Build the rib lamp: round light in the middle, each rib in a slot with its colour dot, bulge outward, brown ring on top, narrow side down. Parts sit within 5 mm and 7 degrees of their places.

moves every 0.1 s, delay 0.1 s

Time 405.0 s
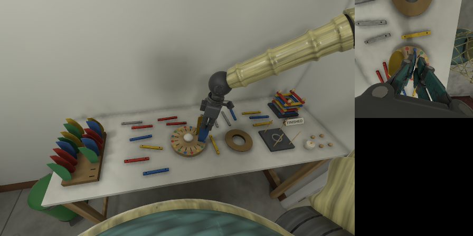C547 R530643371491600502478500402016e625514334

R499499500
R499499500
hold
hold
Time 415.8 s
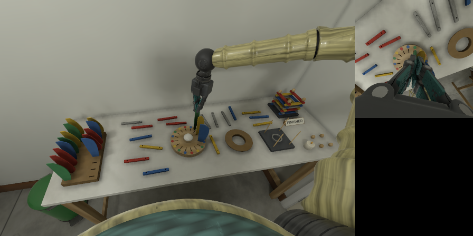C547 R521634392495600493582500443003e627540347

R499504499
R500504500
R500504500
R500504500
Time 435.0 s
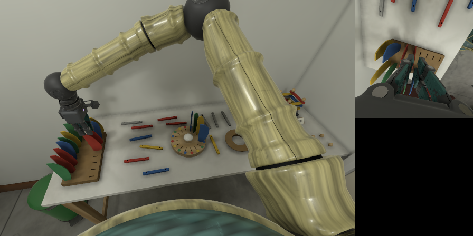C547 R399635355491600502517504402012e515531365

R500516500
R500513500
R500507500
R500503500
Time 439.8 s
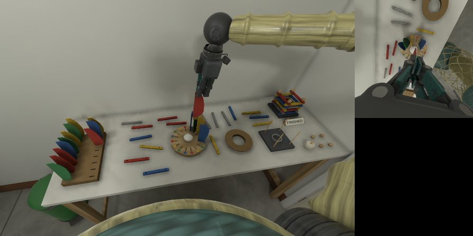C547 R523602378490599499518501402002e640537334

R513541503e509518498
R507545501e504517502
R503545499e500515505
R500539499e500512505
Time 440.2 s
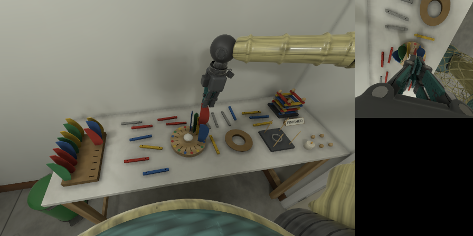C547 R529618380491600498518499402002e644545333

R500530499e498511505
R500519500
R500512499
R499505499
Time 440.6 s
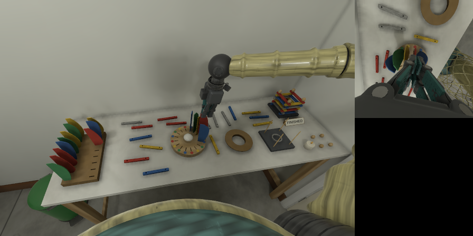C547 R530633380491600498517500402002e643550335

hold
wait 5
R499499499
hold
hold
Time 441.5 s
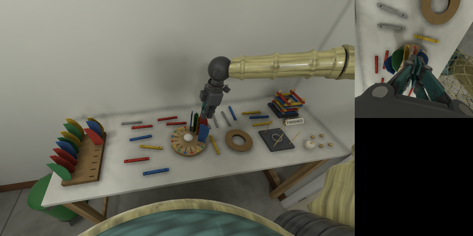C547 R529634379491600498517500402002e643550335

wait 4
R500501500
R501502501
R501504500
R500505500
R500505500
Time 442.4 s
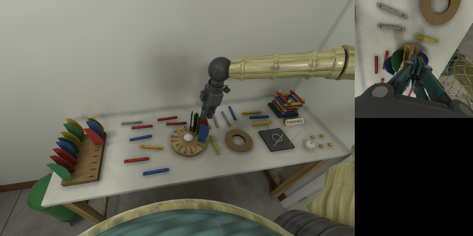C547 R530635380491600498517500402002e644550335

R500504500
R500504499
R499504499
R499505500
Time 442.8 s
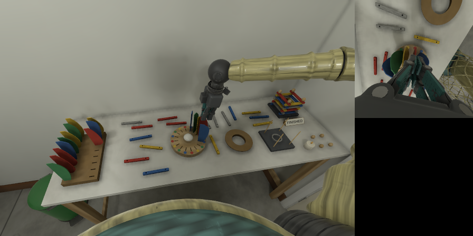C547 R530637380491600498517500402002e643551335

R499505500
R500507499
R500507499
R500507500
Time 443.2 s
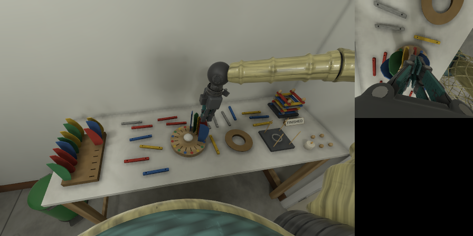C547 R530640380491600498517500402002e643551336

R499506500
R499504500
hold
R500502500
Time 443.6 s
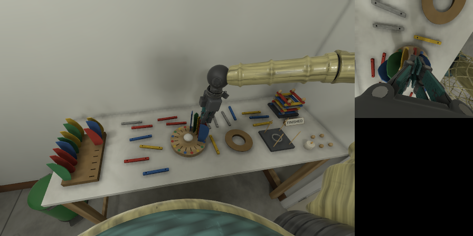C547 R530642380491600498517500402002e643552337

hold
hold
R500502500500500500510
R500502500500500500506
hold
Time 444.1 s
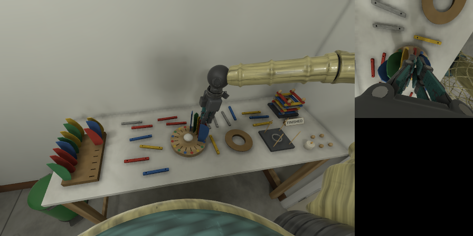C547 R530642380490600498517500402013e643552337

R499499499
hold
hold
hold
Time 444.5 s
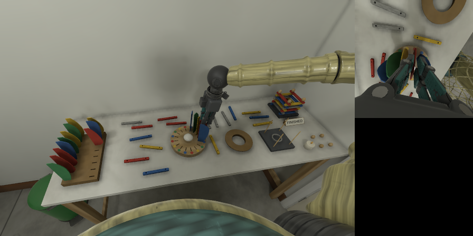C547 R530642380490600498517500402012e643552337

hold
hold
hold
hold
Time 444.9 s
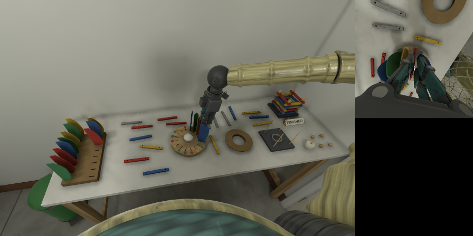C547 R530642380490600498517500402012e643552337

R499496500
R499490500
R499482500
R497475499e501495497
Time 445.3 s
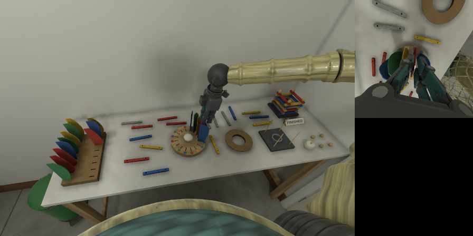C547 R530639380490600498517500402012e643551336

R493475499
R487479499
R480486498
R473493497501500499500
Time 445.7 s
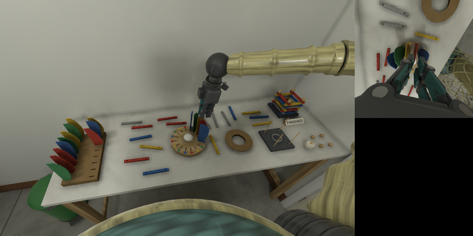C547 R526629379490600498517500402012e642548336

R466498496e475489521
R460499496e468490525
R454500496e463488527
R446500495e454486530
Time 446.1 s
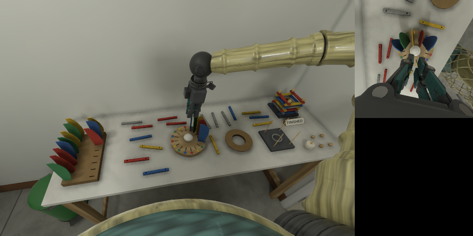C547 R510629377492600499517500402012e630542345

R438500494501500501500e445486531
R433499493e439485530
R428499493e433487529
R425499492501500501500e428491527
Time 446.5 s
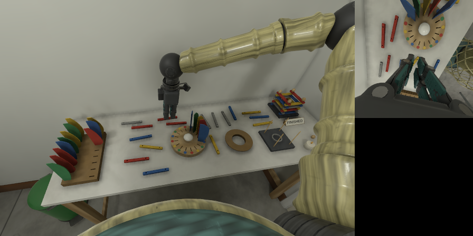C547 R479628374491600499517501402012e598534362

R424500492e427494523
R424500493e426496518
R425500493502500500500e427497513
R426499493e428500509
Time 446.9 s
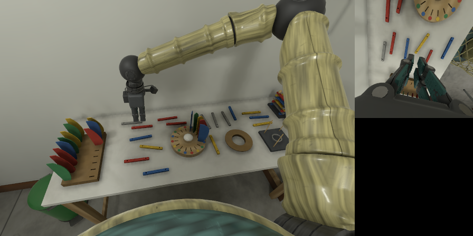C547 R450629371491600500517501402012e574532369

R431499493501500501500e434503505
R437499494e440503501
R445500495501500501500e448504499
R451501496e454506498
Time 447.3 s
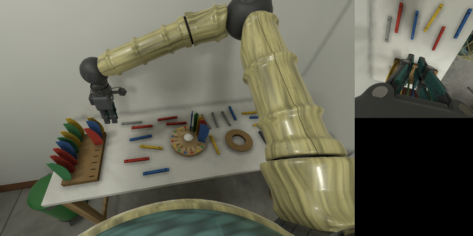C547 R421629367492600501517502402012e543533371

R458504497e461507497
R464506498501500501500e467508497
R472508498e474508497
R479510499501500501500e480508498
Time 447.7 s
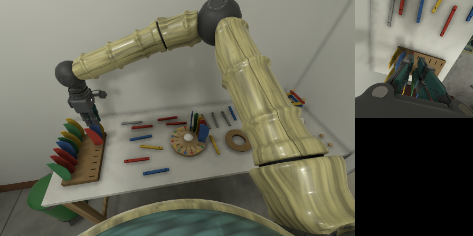C547 R403631365491600501518503402012e525536369

R486508500
R492504500
R497502500
hold
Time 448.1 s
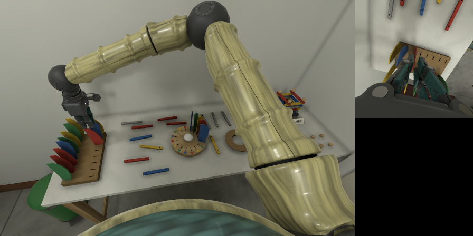C547 R398634364491600502517503402012e518539368

R500500500
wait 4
R501500500
hold
hold
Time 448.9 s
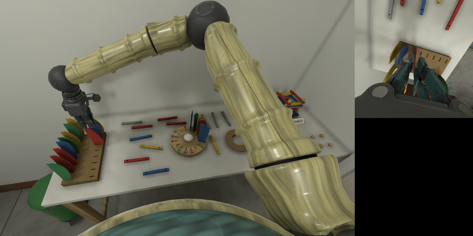C547 R398634365491600502517504402012e518539369

hold
R500501499
R500502498
R500506498
R500510499
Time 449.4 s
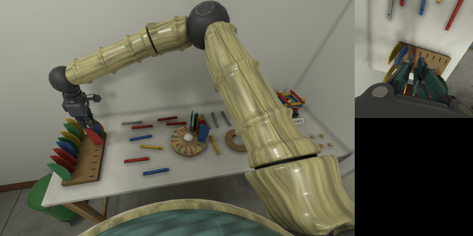C547 R398635364491600502517504402012e518539369

R500515500e498508502
R500516500e497509502
R500513500501500500500e498508502
R500507500e499505501
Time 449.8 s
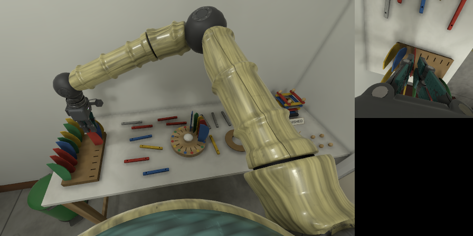C547 R398641364491600502517503402012e517542369

R500503499e499502500
Re499500500
hold
hold
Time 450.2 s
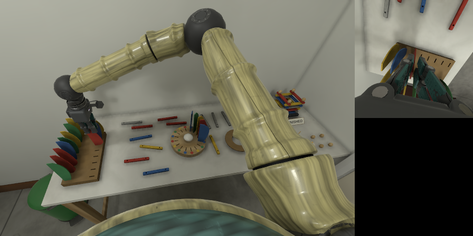C547 R398643364491600503517504402012e516543369

R500500500500500500488
hold
hold
hold
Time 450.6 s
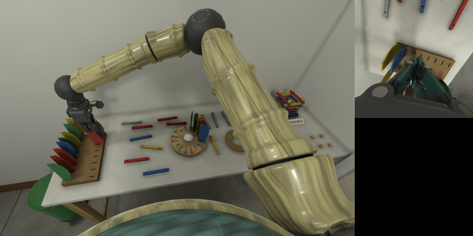C547 R398643364491600503517504402002e516543369

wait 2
R500496500
R500491499
R500482499
R502473499500499500500e507488498
R506462501500497500500e513484498
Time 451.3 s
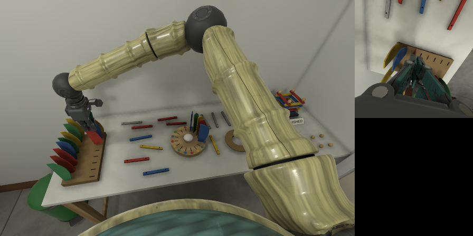C547 R398637364491600503518504402002e518539369

R511455502499495500500e519479497
R517448503499493500500e525477497
R523447504499491499500e530479498
R529452507499488499500e535482499
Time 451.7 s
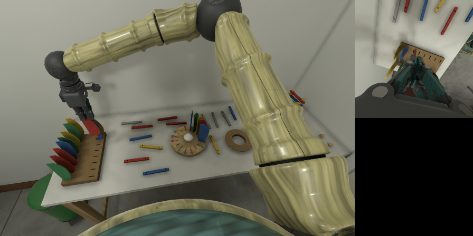C547 R404616365490599502526504404002e529529368

R535461509499486499500e539489501
R542471511499483499500e544495502
R547480513499481499500e548502503
R553489516499478499500e552509504
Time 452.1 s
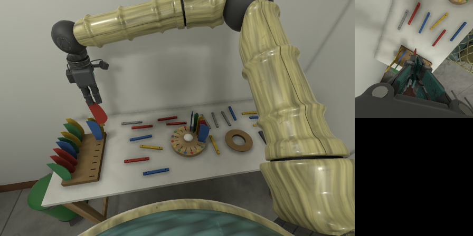C547 R418602369490600499544504410002e543526368

R558496518499475499500e556513503
R563499519499474499500e559515500
R566501519499473498500e559517497
R567501519499472498500e558517494
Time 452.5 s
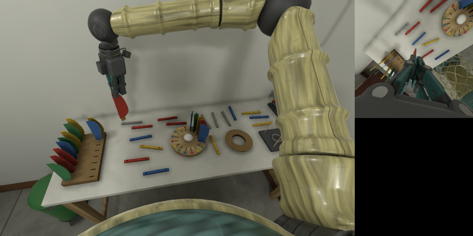C547 R442598376491600496573503432002e567531369

R566501520499472498500e556517492
R564501519499473498500e553515489
R561501518499475498500e547515488
R556501516499477498500e542514487
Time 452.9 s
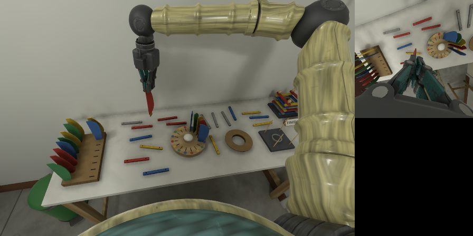C547 R474598386495600492596502471002e597540364

R550502515500479498500e536511487
R543504513500482499500e530510488
R537507511499484499500e525511490
R531515509500487499500e521513492
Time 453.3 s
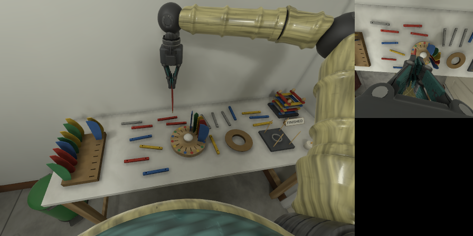C547 R495599393499600492600501501002e611545359

R525523508500489499500e517514494
R519533506500492499500e512516497
R513540504500494499500e509518499
R507544502e506519501
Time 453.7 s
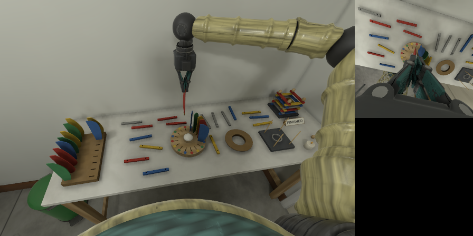C547 R504608396501600491599500515002e616550357

R503546500e502520503
R500539499
R499530499
R499520499
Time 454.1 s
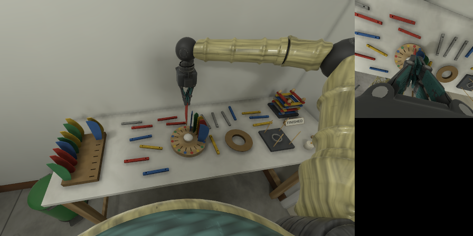C547 R506627396502600491598500517002e617557358

R500511499
R500505500
R500501500500499500500
hold
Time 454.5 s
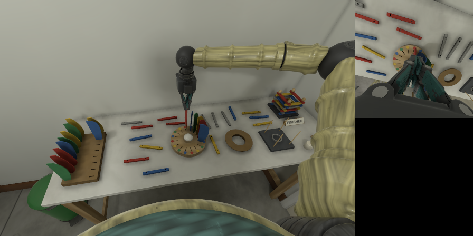C547 R506633396501600492599500517002e617559359

hold
hold
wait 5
R499502498
R498503497
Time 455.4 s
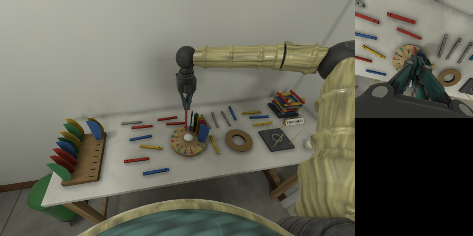C547 R506634396502600492598500518002e617559359

R499504498
R500505499
R500505500
R499504500e502506500
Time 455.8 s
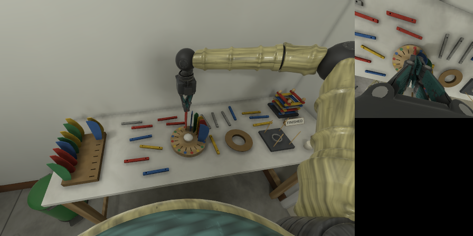C547 R506636396502600492598500518002e617560359

R499504500
R500504499
R499504499
R499505499
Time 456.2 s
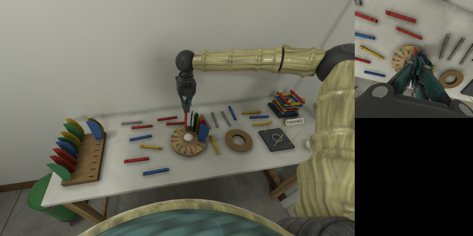C547 R506638396502600492598500518002e617562359

R499507500
R500508500
R500507500
R500506500
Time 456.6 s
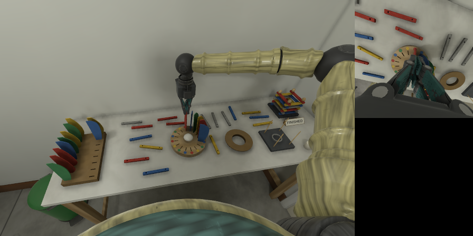C547 R506640396502600491598500518002e617562359

R500504500
R499502499
hold
hold
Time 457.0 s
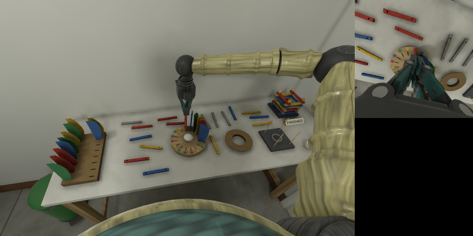C547 R506642396502600492598500518002e617563360

R500501500
hold
hold
hold
hold
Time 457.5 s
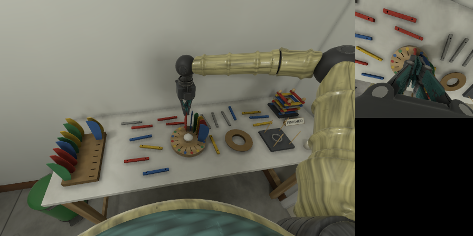C547 R506642396502600492598500518002e617563360

hold
R500501500500500500510
R500501500500500500506
hold
hold
